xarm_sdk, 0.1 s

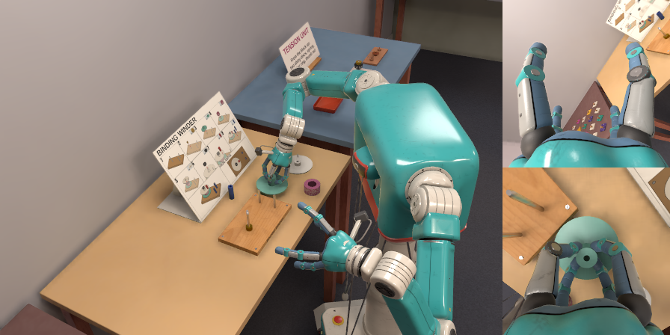R 399 -199 47, 36 8 -93, -48 -84 -26, 23, tips 0 -17 123, 18 0 123, 0 19 123, -18 0 123. L 382 416 396, 74 -67 -9, -67 -70 -25, 126, tips 0 73 123, 73 0 123, 0 -73 123, -73 0 123. Base. Camera 481 1189 1216, -1 -78 -62, -100 7 -7
right.set_servo_cartesian([398.6, -199.2, 46.9, -164.1, -15.3, -34.0])
right.set_gripper_position(154)
right.move_thumb(0.0, -16.9, 122.7)
right.move_index(17.6, 0.0, 123.3)
right.move_middle(0.0, 19.3, 122.9)
right.move_ring(-18.1, 0.0, 123.0)
left.set_servo_cartesian([381.8, 416.0, 396.1, -110.4, -74.6, -112.3])
left.set_gripper_position(850)
left.move_thumb(0.0, 72.7, 123.1)
left.move_index(72.8, 0.0, 123.1)
left.move_middle(0.0, -72.8, 123.1)
left.move_ring(-72.8, 0.0, 123.1)
base.move(0.0, 0.0, 0.0)

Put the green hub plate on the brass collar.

right.set_servo_cartesian([403.3, -189.2, 90.6, -164.2, -15.2, -31.0])
right.set_gripper_position(56)
right.move_thumb(0.0, -6.9, 117.9)
right.move_index(-0.6, 0.0, 113.7)
right.move_middle(0.0, 2.7, 114.8)
right.move_ring(-0.4, 0.0, 114.3)
left.set_servo_cartesian([381.5, 416.1, 396.2, -110.2, -74.6, -112.5])
